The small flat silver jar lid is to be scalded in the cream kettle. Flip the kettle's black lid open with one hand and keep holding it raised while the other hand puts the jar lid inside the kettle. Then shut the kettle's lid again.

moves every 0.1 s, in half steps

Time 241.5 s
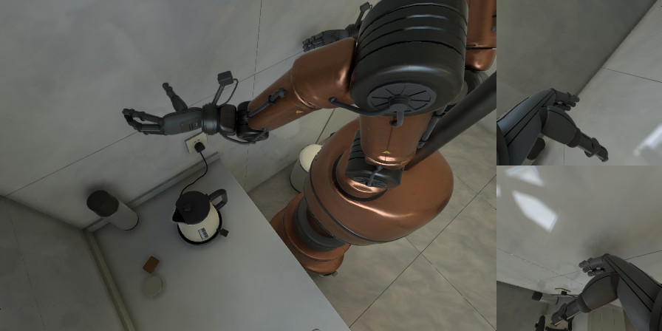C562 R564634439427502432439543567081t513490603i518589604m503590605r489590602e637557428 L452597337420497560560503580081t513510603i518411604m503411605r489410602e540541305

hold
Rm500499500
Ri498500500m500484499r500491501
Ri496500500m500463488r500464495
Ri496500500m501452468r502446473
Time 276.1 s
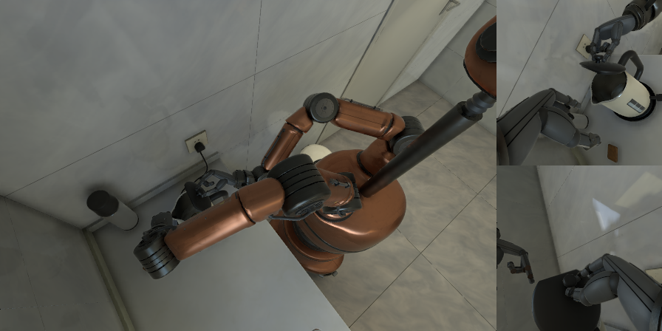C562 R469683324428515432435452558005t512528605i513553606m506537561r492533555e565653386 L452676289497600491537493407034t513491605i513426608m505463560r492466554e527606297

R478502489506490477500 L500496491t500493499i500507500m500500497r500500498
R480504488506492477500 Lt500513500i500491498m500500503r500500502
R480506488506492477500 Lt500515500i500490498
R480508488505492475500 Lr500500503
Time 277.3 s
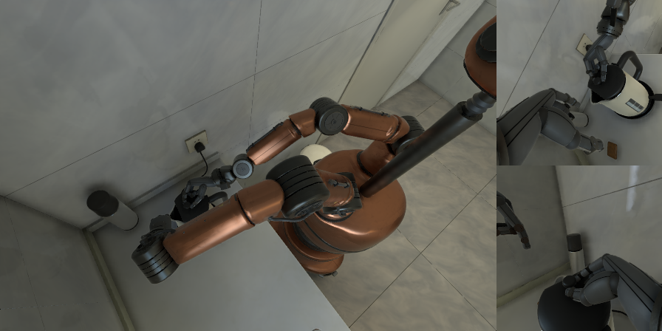C562 R458694318460555427410493544005t512528605i513553606m506537561r492533555e565644369 L452676288497600491537492407045t513500605i513421606m505463563r492466556e526607296

R495512494501500484500
R498514496502500490500
R500518500t499502499i500498499
R500520500
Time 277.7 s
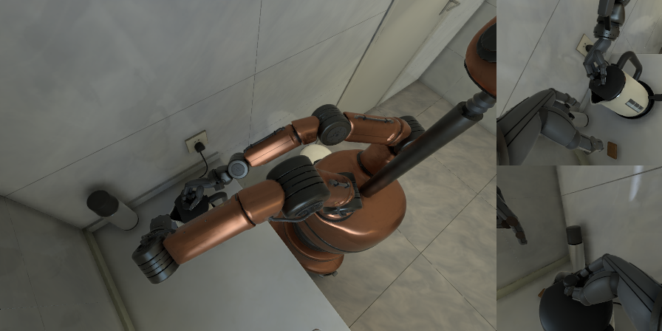C562 R458695317464558427410500544004t515528605i513551606m506537561r492533555e566645363 L453676288497600491537493407045t513500605i513421606m505463563r492466556e526607296

R500522500
R502520499i500499500
hold
R500510500
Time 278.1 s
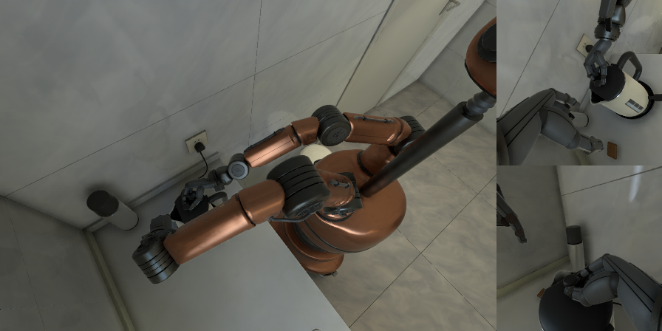C562 R458695317464559428410499544003t515528604i513551605m506537561r491533555e566645362 L453676288497600491537493407045t513500605i513421606m505463563r492466556e526607296

R501502502
hold
R501502502
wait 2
Rt499501500
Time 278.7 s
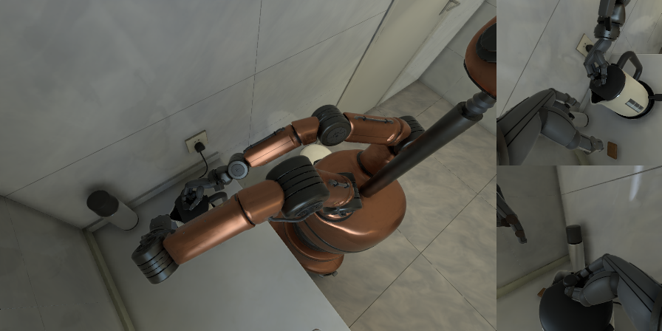C562 R458695317464559427410500544003t514528605i513551606m506537561r491533555e566644362 L452676288497600491537493407045t513500605i513421606m505463563r492466556e526607296

R501500502t500501500i501500500
Rt500498500i500502500
R503498505t500495500i500505500
R510492520t499488500i499511500
R516484532t499488500i500511500
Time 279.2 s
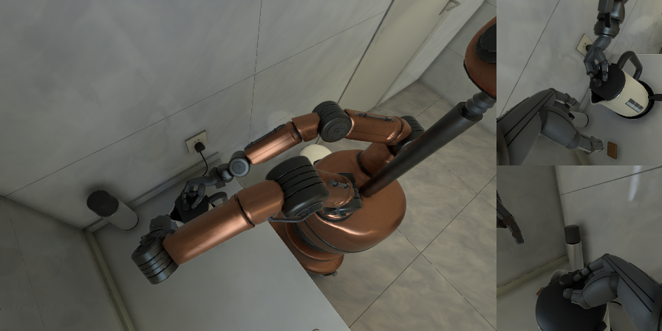C562 R459694320464559427410500544014t514521605i513558606m506537561r491533555e566643364 L452676288497600491537493407045t513500605i513421606m505463563r492466556e526607296

R520462544t499491500i500508500m500500501r500500501
R524440546t499496500
R522428543
R518426536
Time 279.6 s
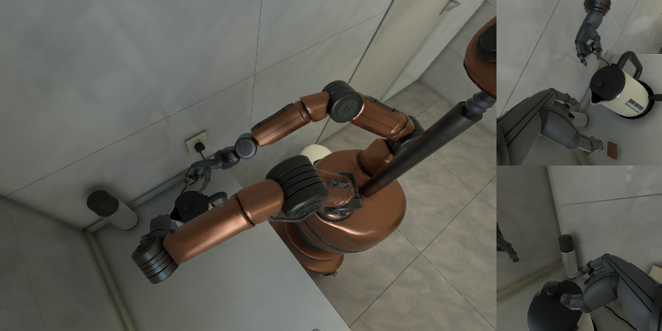C562 R464682329464559427410500544023t513515605i513564606m506537562r491533556e571631374 L452676288497600491537493407045t513500605i513421606m505463563r492466556e526607296

R514438527
R509452518
R505474509
hold
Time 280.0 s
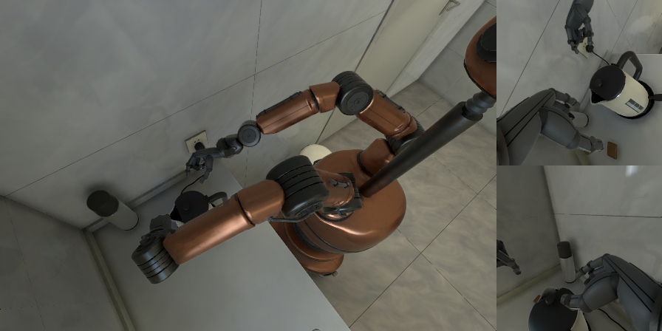C562 R465673333464559427410500544023t513515605i513564606m506537562r491533556e575624375 L452676288497600491537493407045t513500605i513421606m505463563r492466556e526607296

hold
hold
hold
hold
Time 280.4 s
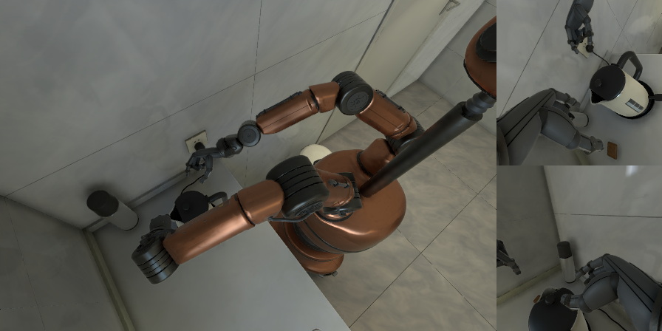C562 R465673333464559427410500544023t513515605i513564606m506537562r491533556e575624375 L452676288497600491537493407045t513500605i513421606m505463563r492466556e526607296

hold
hold
hold
hold
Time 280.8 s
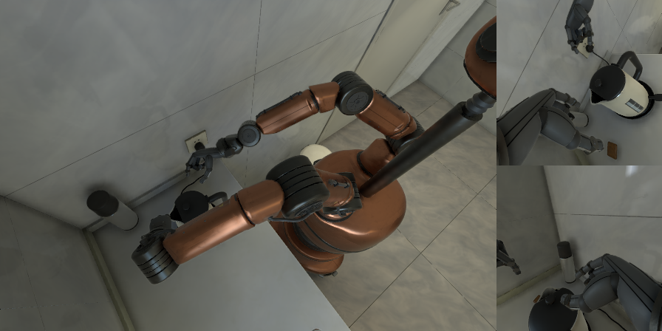C562 R465673333464559427410500544023t513515605i513564606m506537562r491533556e575624375 L452676288497600491537493407045t513500605i513421606m505463563r492466556e526607296

done
